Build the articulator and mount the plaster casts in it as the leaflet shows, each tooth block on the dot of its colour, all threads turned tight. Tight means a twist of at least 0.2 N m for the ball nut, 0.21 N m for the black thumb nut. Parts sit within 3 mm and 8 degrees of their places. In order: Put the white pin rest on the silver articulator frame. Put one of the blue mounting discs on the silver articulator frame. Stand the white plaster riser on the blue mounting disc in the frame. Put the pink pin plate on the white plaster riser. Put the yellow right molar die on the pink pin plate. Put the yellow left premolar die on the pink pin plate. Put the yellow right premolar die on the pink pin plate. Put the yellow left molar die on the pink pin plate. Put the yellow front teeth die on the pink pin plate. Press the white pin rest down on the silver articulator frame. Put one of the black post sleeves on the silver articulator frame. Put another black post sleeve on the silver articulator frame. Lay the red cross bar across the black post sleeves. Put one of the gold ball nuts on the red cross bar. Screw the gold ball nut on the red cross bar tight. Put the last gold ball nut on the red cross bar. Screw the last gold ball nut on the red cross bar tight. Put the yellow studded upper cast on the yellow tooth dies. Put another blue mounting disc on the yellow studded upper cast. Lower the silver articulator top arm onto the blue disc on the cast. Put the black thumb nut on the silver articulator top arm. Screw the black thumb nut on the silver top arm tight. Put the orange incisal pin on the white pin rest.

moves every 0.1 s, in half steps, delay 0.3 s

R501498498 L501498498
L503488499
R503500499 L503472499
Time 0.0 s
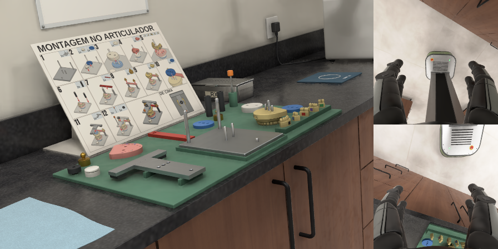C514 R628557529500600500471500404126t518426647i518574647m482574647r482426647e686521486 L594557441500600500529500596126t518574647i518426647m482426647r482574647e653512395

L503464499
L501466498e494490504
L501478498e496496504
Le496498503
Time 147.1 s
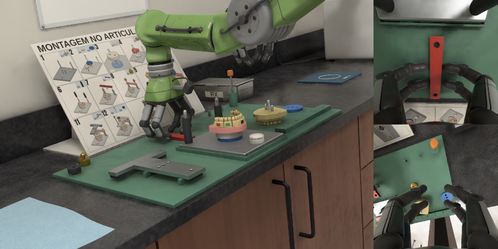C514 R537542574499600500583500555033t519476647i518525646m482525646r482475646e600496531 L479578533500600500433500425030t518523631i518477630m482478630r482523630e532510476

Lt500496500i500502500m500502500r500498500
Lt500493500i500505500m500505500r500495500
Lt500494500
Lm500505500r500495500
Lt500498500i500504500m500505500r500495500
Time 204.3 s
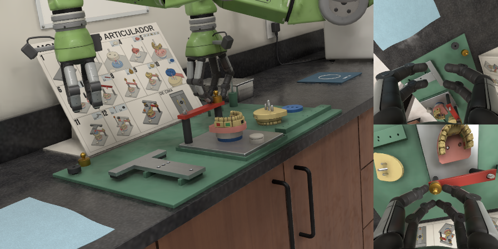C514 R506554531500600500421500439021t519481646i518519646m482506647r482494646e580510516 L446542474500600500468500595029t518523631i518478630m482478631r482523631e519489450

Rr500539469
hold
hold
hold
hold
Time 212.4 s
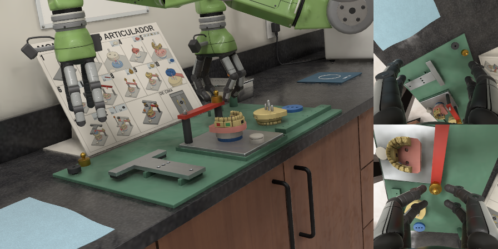C514 R511554531500600500417500556035t518475646i518525647m482526647r482475647e584515516 L446542474500600500468500595126t518573647i518426647m482427647r482573647e519489450

R514450507500492500500t500497500i500503500m500503500r500497500 L508504520t500494500i500511500m500511500r500489500
R531464518500480500500t500491500i500509500m500508500r500491500 L508506524t500496500i500511500m500511500r500489500
R550482530500468500500t500486500i500514500m500514500r500486500 L510510530t500496500i500511500m500511500r500489500
R572494540499454497500t500483500i500517500m500517500r500483500 L512512535t500495500i500511500m500511500r500489500
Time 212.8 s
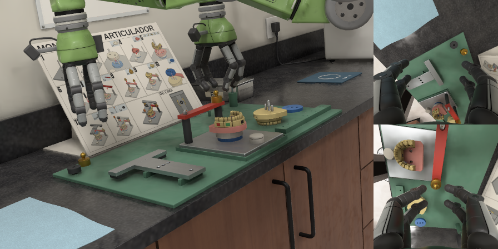C514 R512547531499600500417499555035t518475646i518525647m482526647r482475647e583513516 L447543477500600500468500595104t518559647i518439647m482439647r482561647e519489451

R587496550499442497500t500483500i500518500m500518500r500482500 L513512540t500493500i500511500m500511500r500489500
R595496556500436500500 L514514543t500492500i500511500m500511500r500489500
R595496556500434500500 L513514545t500492500i500511500m500512500r500489500
R595496556501434498500 L512516544t500492500i500512500m500512500r500488500
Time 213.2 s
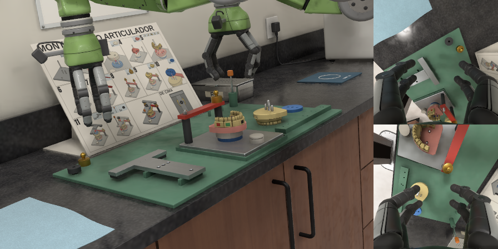C514 R526543539499600500403499526071t518456647i518543647m482543647r482457647e595509518 L448546484500600500468500595082t518552647i518454647m482454647r482546647e520491455

R591496555502438496500 L512516544t500492500i500512500m500512500r500488500
R579498548501446498500 L512516544t500491500i500511500m500511500r500489500
R564498538501454498500 L513516545t500488500i500506500m500505500r500494500
R547500528501466498500 L512516544t500488500i500504500m500505500r500496500
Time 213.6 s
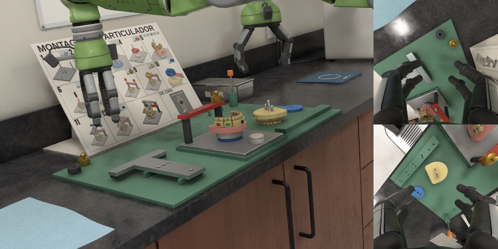C514 R545542551499600500402499479084t518450647i518550647m482550647r482450647e611507519 L450550494500600500468500595058t518542647i518468647m482467647r482533647e519492459

R531498518501480498500 L512516544t500498499i500503499m500503499r500497499
R516500508501490498500 L512514544t500493498i500515496m500515496r500485496
R507500504 L513516542t500497500i500501500m500501500r500499500
Re500476500 L511516541
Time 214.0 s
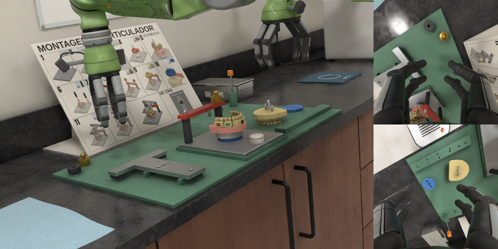C514 R555542557499600500411499455084t518450647i518550647m482550647r482450647e618506519 L453554504500600500468500595039t518530647i518474647m482474647r482526647e519493464

Re500476500 L513514542i500497501m500497501r500503501
L512512539t500498500i500496500m500497500r500504500
Re500478500 L511512537i500498500m500498500r500502500
Re500478500 L511512532
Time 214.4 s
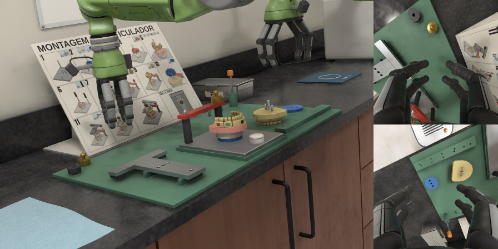C514 R556542558499600500411500454084t518450647i518550647m482550647r482450647e618506519 L454557512500600500468500595033t518527647i518477646m482477646r482523647e519493468

Re500482500 L510510530e498500513
L508508524e496494518
L507506521e496490516
L506504514e496492513
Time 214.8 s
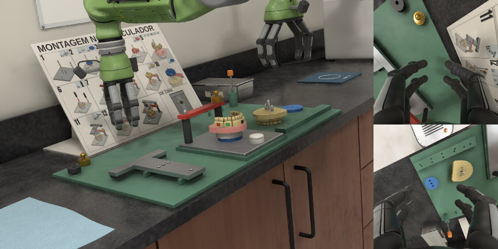C514 R556542558500600500411500454084t518450647i518550647m482550647r482450647e618504518 L456560520500600500468500595033t518525646i518476646m482475646r482525646e518492474

L504502511e497494510
L504502509e496494507
L505502507e498494508
hold
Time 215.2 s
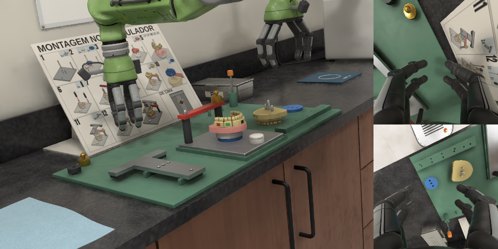C514 R556542558500600500411500454084t518450647i518550647m482550647r482450647e619503518 L457561524500600500468500595033t518525646i518475646m482475646r482525646e518491476

L504498500
hold
hold
hold
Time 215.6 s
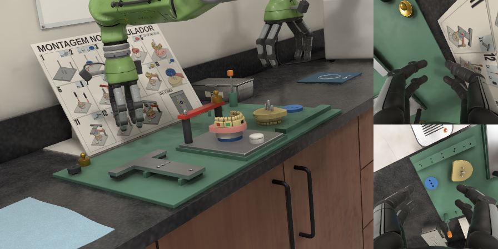C514 R556542558500600500411500454084t518450647i518550647m482550647r482450647e619503518 L457562525500600500468500595033t518525646i518475646m482475646r482525646e517490477

hold
R501500498 L502498496
hold
hold
L504498497
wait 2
B500504500
B499514500
B499528500
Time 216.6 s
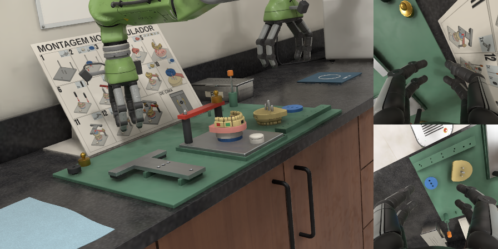C514 R556542557500600500411500454084t518450647i518550647m482550647r482450647e619504518 L457562525500600500468500595033t518525646i518475646m482475646r482525646e517490477

R496498491 B498540500
B498547500
R492498489501500498500 B497549500
R500498496 B498545500
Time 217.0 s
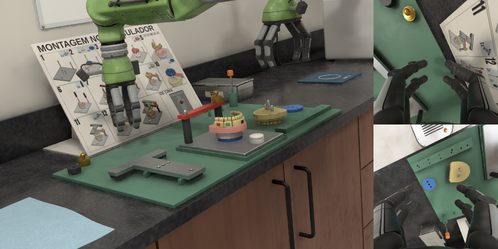C514 R552543553499600499411499454084t518450647i518550647m482550647r482450647e612504510 L453562521499600499468500595033t518525646i518475646m482475646r482525646e511490469

B498535499
B499520499
hold
hold
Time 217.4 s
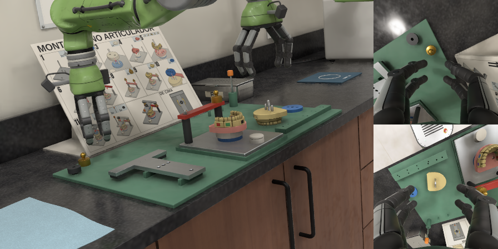C514 R537542535500600500411501454084t518450647i518550647m482550647r482450647e600503496 L438563503501600501468500595033t518525646i518475646m482475646r482525646e499490455

hold
hold
hold
hold
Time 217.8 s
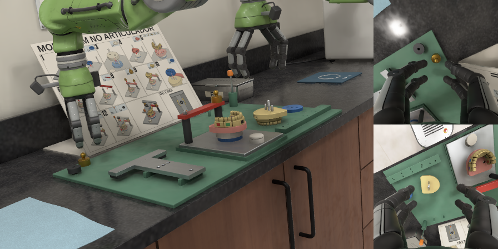C514 R537542535500600500411500454084t518450647i518550647m482550647r482450647e599503495 L438562503500600500468500595033t518525646i518475646m482475646r482525646e498490454

hold
hold
hold
hold
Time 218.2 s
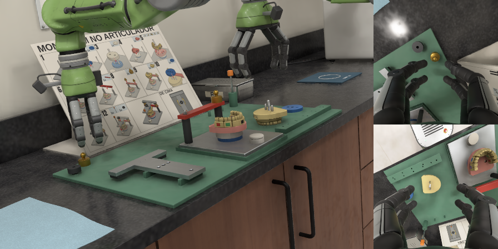C514 R536542534500600500411500454084t518450647i518550647m482550647r482450647e599503495 L438562502500600500468500595033t518525646i518475646m482475646r482525646e498490454

hold
hold
hold
hold
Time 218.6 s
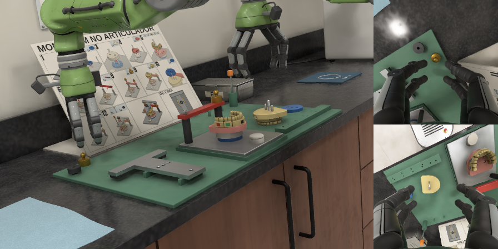C514 R537542535500600500411500454084t518450647i518550647m482550647r482450647e599503495 L438562502500600500468500595033t518525646i518475646m482475646r482525646e498490454

hold
L505510498
L505522498
L504528496
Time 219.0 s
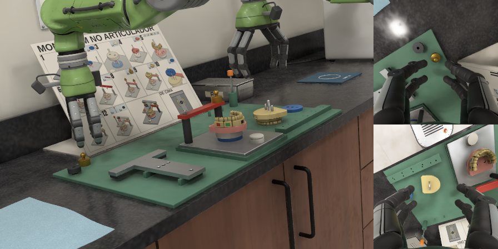C514 R536542534500600500411500454084t518450647i518550647m482550647r482450647e599503495 L438562502500600500468500595033t518525646i518475646m482475646r482525646e498490454

L504528497
L504528497
L504526497
L504522497
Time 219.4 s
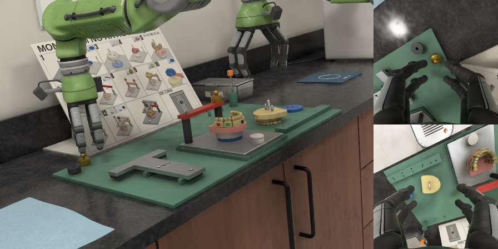C514 R536542534500600500411500454084t518450647i518550647m482550647r482450647e599503495 L438567502500600500468500595033t518525646i518475646m482475646r482525646e498492454

L503516499
L503506499
hold
L504498497
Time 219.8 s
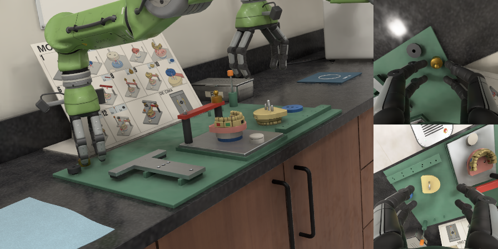C514 R536542534500600500411500454084t518450647i518550647m482550647r482450647e599503495 L438573502500600500468500595033t518525646i518475646m482475646r482525646e497492455

Lt500498500i500502500m500502500r500497500
Lt500495500i500504500m500504500r500495500
hold
Lt500496500i500504500m500504500r500495500
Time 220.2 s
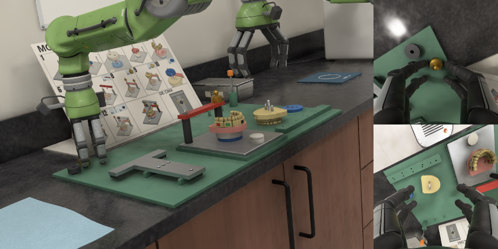C514 R536542534500600500411500454084t518450647i518550647m482550647r482450647e599503495 L438573502500600500468500595033t518525646i518475646m482475646r482525646e497493454

Lt500496500i500504500m500504500r500495500
Lt500501500i500504500m500504500r500495500
Lt500501500i500499500m500504500r500495500
Lm500504500r500495500
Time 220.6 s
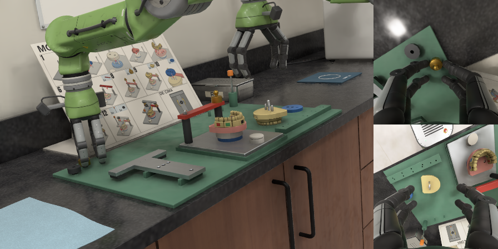C514 R536542534500600500411500454084t518450647i518550647m482550647r482450647e599503495 L438573502500600500468500595024t518520647i518480646m482479646r482520647e497493454

Li500499500m500504500r500495500
Lm500504500r500495500
Lm500504500r500495500
Lm500504500r500494500
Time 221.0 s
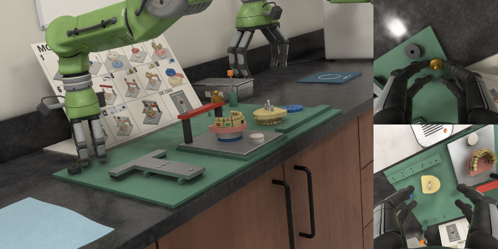C514 R536542534500600500411500454084t518450647i518550647m482550647r482450647e599503495 L438573502500600500468500595025t518521647i518479646m482485646r482514647e497493454

Lm500504500r500494500
Lm500504500r500494499
Lm500504500r500495499
Lm500505500
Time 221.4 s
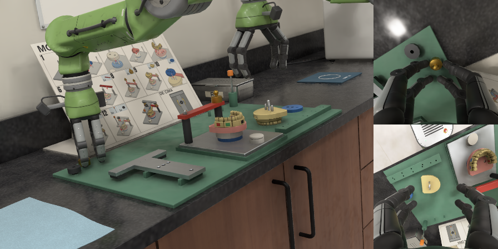C514 R536542534500600500411500454084t518450647i518550647m482550647r482450647e599503495 L438573502500600500468500595026t518521647i518479647m482489646r482509647e497493454

Lm500505500
Lt500496499i500505499m500504498r500495498
Lt500493498i500510497m500509496r500490496
Lt500490497i500514495m500513493r500486493
hold
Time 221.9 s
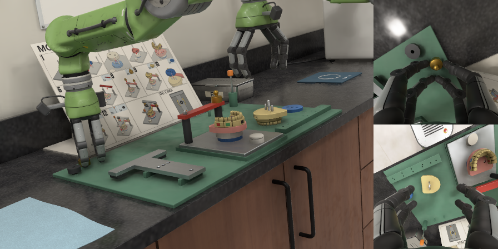C514 R536542534500600500411500454084t518450647i518550647m482550647r482450647e599503495 L438573502500600500468500595024t518521647i518480646m482493647r482506647e497493454

Lt500491497i500513496r500486494
hold
hold
Lr500487493
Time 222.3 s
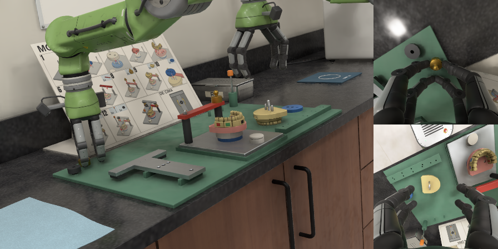C514 R536542534500600500411500454084t518450647i518550647m482550647r482450647e599503495 L438574502500600500468500595020t518518646i518482646m482493646r482505646e497493454

L504496497
L504484497
L504470497500498500500
L507466499500490500500
L514472498500478500500
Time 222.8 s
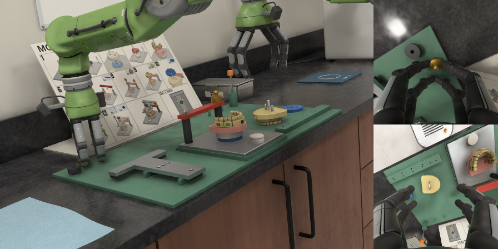C514 R536542534500600500411500454084t518450647i518550647m482550647r482450647e599503495 L438573502500600500468500595020t518518646i518482646m482493646r482504646e497493454

L522478500499462502500
L530482499500448500500
L531484500500440500500
L533484501498438499500
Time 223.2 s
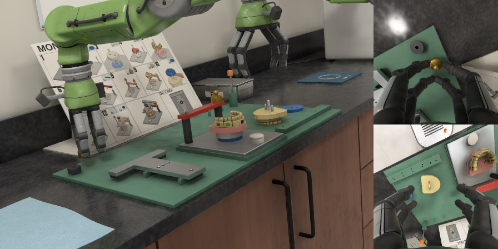C514 R536542534500600500411500454084t518450647i518550647m482550647r482450647e599503495 L440567502500600500458500591020t518518646i518482646m482493646r482504646e500495453

L534484499498436499500
L534482499500436500500
L533484501500436500500
L533484501498436499500
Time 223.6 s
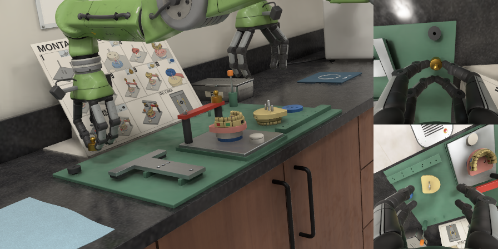C514 R536542534500600500411500454084t518450647i518550647m482550647r482450647e599503495 L445565502500600500427500568020t518518646i518482646m482493646r482504646e504499451

L532484498498438499500
L533482501501438498500
L533482501501436498500
L532484498498436499500
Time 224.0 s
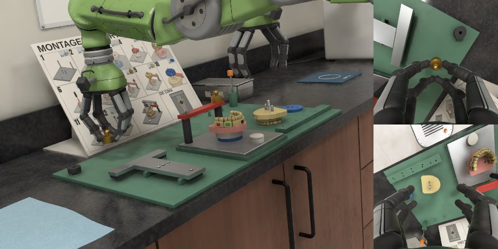C514 R536542534500600500411500454084t518450647i518550647m482550647r482450647e599503495 L453561502499600500402499522020t518518646i518482646m482493646r482504646e510504450

L532484498498436499500
L533484501498436499500
L533482501500436500500
L531482500500436500500
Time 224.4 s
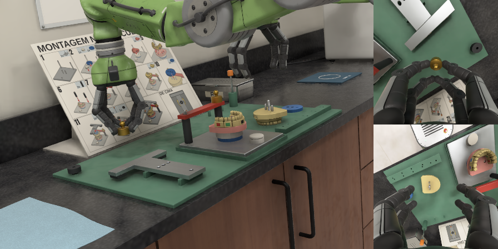C514 R536542534500600500411500454084t518450647i518550647m482550647r482450647e599503495 L459558502500600500403500476020t518518646i518482646m482493646r482504646e514506448

L531484500501438498500
L533484501499438497500
L533482501498436499500
L531484500498436499500
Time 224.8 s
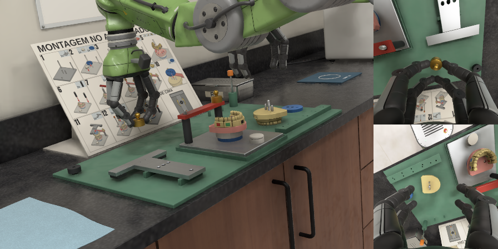C514 R536542534500600500411500454084t518450647i518550647m482550647r482450647e599503495 L466554503499600500425500434020t518518646i518482646m482493646r482504646e518509447

L531484500500438500500
L532484498500438500500
L534486499500436500500
L533484501500436500500
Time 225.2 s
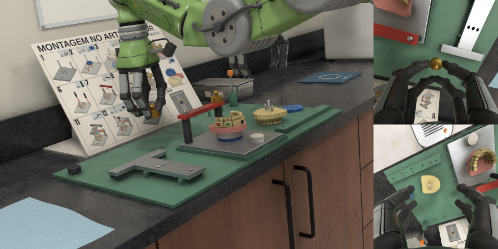C514 R536542534500600500411500454084t518450647i518550647m482550647r482450647e599503495 L472551503500600500462500407020t518518646i518482646m482493646r482504646e521511447

L533486501499436497500
L531488500499438497500
L532498498500438500500
L530502499500440500500
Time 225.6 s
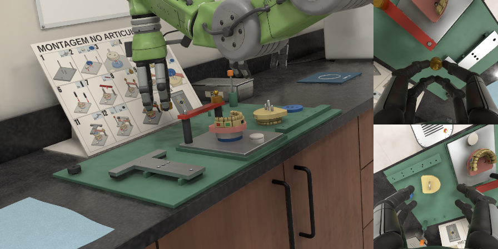C514 R536542534500600500411500454084t518450647i518550647m482550647r482450647e599503495 L479548503499600500508500400020t518518646i518482646m482493646r482504646e525512446

L527504500500448500500
L522504500500458500500
L517504497499470497500
L510502498499480497500
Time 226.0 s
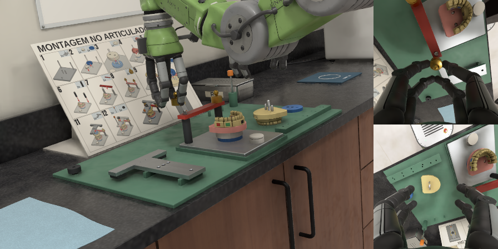C514 R536542534500600500411500454084t518450647i518550647m482550647r482450647e599503495 L485548503500600500550500414020t518518646i518482646m482493646r482504646e528514445

L505500498
Le508466488
L503498499502500501500
hold
